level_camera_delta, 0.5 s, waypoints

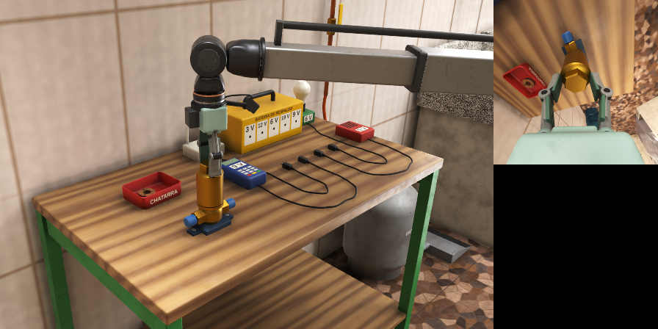R -70 454 982, 0 100 0, 40 0 -92, 51. Camera 602, 1 42 91, 100 -2 0

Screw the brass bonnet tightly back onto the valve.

R500500500500398500500
